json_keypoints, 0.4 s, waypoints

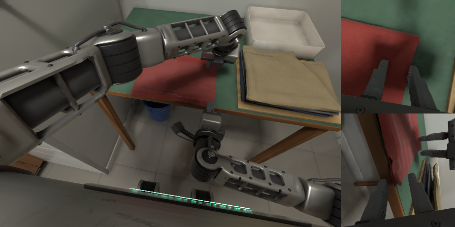R 398 -72 793, 95 -9 -31, 31 -2 95, 30. L 594 -84 812, 42 -2 -91, -6 -100 0, 30. Base. Head 9 58. Camera 108 10 1212, 52 8 -85, 15 -99 0
{"right": {"points": [284.6, -62.2, 830.7, 390.4, -71.9, 769.4, 406.0, -73.1, 817.2]}, "left": {"points": [543.4, -81.1, 920.9, 592.5, -109.1, 812.1, 595.4, -58.8, 812.2]}, "base": [0.0, 0.0, 0.000], "head": [0.150, 1.018]}

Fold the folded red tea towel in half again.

{"right": {"points": [293.5, -62.3, 830.7, 399.6, -73.0, 770.7, 414.3, -74.2, 815.7]}, "left": {"points": [544.5, -82.8, 913.2, 593.7, -110.8, 804.4, 596.6, -60.5, 804.4]}, "base": [0.1, -0.1, 0.000]}
